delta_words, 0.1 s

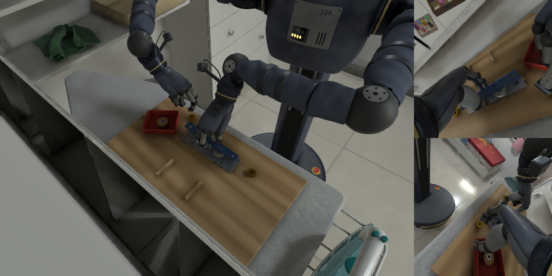R -111 588 627, 0 100 0, 86 0 -50, 52, tips 15 13 125, 24 80 125, 6 80 126, -10 40 66, -22 39 59. L -21 600 480, 0 100 0, 62 0 79, 20, tips 14 -29 125, 24 -64 125, 7 -65 125, -10 -43 56, -22 -42 51. Base. Camera 1536, -4 78 63, 100 5 0

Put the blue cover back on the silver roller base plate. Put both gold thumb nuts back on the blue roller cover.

R right 0 open 1t500500500i500500500m500500500r500500500l500500500 L down 6 away 1 tipaway 0 close 15t501493498i500503499m500503498r500500500l500500500 B500500500
